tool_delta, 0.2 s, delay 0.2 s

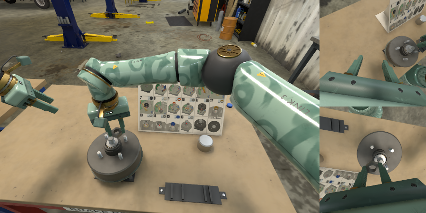R -147 401 321, 2 100 -1, -95 1 -31, 32. L -380 344 390, 38 86 33, 64 1 -77, 56. Base. Head -12 42. Camera 1425, 0 67 74, 100 0 0

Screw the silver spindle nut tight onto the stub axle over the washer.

R479528506500499485488 B500500500 E500500
